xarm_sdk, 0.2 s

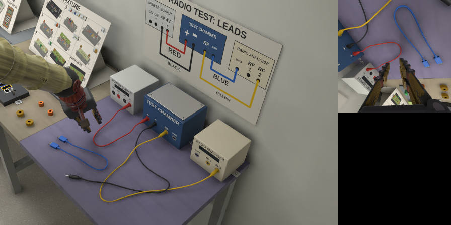R 574 274 83, 40 19 -90, -88 34 -32, 31. Camera 100 -492 918, 56 50 -66, 72 -69 9
arm.set_servo_cartesian([574.2, 274.4, 82.5, -160.5, 18.0, -105.1])
arm.set_gripper_position(201)

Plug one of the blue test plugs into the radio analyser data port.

arm.set_servo_cartesian([552.6, 288.3, 78.2, -162.5, 13.4, -97.4])
